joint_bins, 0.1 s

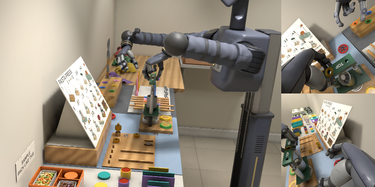R joints 63 65 -59 90 127 -70 -9, 502 -245 1057, -42 53 -73, 78 62 0, 62, tips 14 8 124, 24 85 125, 6 85 125, -10 40 66, -22 39 60. L joints 101 10 -94 119 61 -89 101, 412 -74 1051, 1 0 -100, -98 19 -1, 25, tips 15 -27 124, 24 -67 125, 6 -67 125, -10 -43 56, -22 -41 51. Torso joints 720. Base. Camera 717 1595 1521, -14 -94 -31, -99 13 6

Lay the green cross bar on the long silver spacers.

128 128 128 128 128 128 128 165 128 128 128 128 128 128 128 128 128 128 128 128 128 128 128 128 126 128 128 128 127 129 27 128 128 128 128 128 128 128 128 128 128 128 128 128 128 128 128 128 128 128
